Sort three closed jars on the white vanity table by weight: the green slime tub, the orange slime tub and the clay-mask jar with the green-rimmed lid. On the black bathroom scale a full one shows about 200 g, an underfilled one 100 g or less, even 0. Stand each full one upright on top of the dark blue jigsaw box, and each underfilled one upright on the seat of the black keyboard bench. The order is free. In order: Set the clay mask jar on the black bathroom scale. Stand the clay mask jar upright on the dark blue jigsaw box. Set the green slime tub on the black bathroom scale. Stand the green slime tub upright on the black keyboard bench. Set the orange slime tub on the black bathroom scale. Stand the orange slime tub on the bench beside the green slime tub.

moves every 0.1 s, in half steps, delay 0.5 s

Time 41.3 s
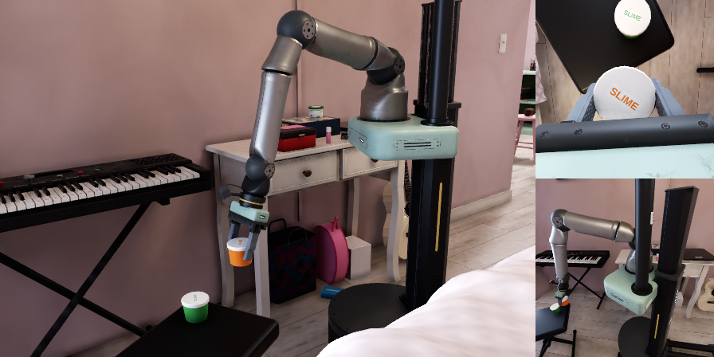C515 R475628532473594479438500578067e516488563

R492536447500492500500
R491550430500492500500
R490558423499490501500
R491564421499490501500
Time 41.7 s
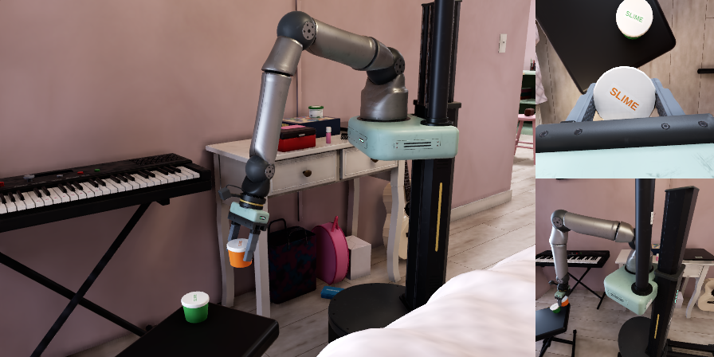C515 R475628532473594479438500578067e516488564

R491566427500492500500
R492564444500494500500
R494560462499496501500
R498548479
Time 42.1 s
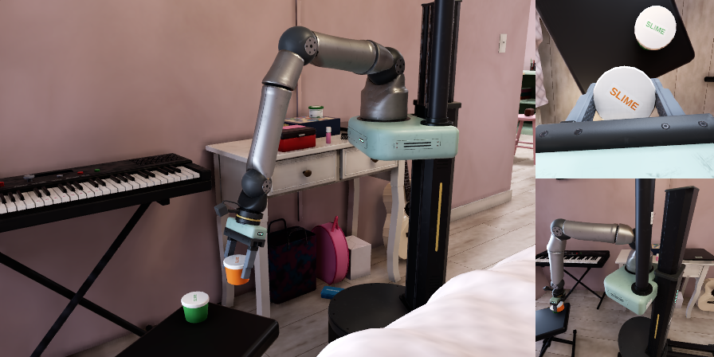C515 R473638518475594477433500574067e517502558

R500534492
R499520499500498500500
R500508500500498500529
R500502500
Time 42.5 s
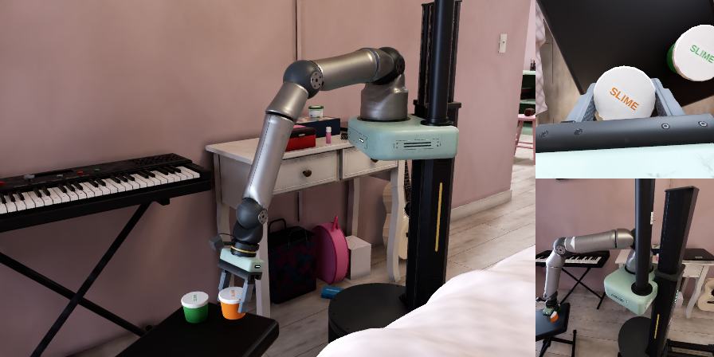C515 R471653505476594476429500571067e520522555

hold
hold
hold
hold
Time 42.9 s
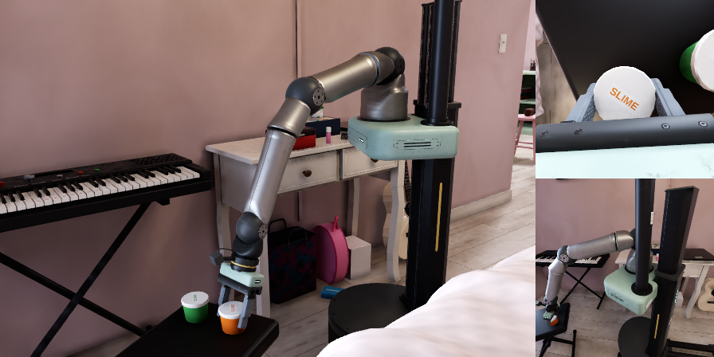C515 R471658504476594476429500570096e520528555

R500470500
R503440503
R510420512
R524416524
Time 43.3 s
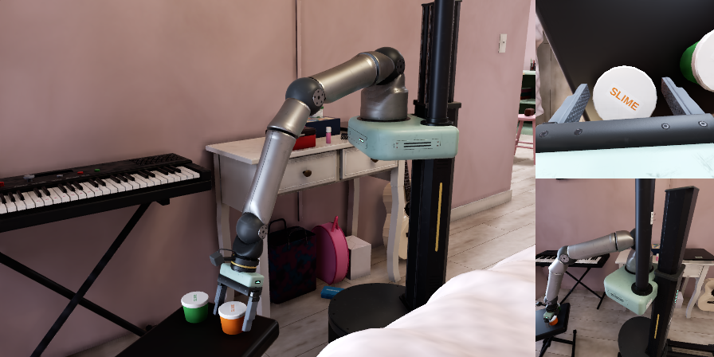C515 R471658504476594476429500570096e521528555

R537420537
R546434545
R541448544
R533464535
